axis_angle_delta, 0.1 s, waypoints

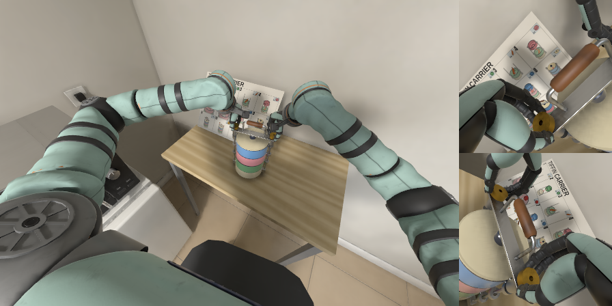R 505 23 233, 1 0 -100, 86 52 0, 20, tips 13 22 105, 20 53 105, 5 55 105. L 511 167 232, 0 0 -100, -100 2 0, 20, tips 12 -23 104, 20 -56 105, 5 -54 105. Base. Head 20 47. Camera 84 28 592, 61 23 -75, 34 -94 -1

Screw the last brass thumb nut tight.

right position: 0.0 0.0 -0.4; rotation: 0.00 -0.01 -1.00 3.0; gripper: 0.5; thumb: 0.2 2.1 -0.7; index: -0.1 -0.9 -0.3; middle: 0.0 -0.9 -0.3
left position: -0.2 -0.1 -0.4; rotation: -0.02 -0.01 -1.00 3.0; gripper: 0.5; thumb: 0.3 -1.9 -0.6; index: -0.2 1.1 -0.3; middle: 0.0 0.8 -0.3
base: 0.0 0.0 0.0
head: -0.9 -0.2
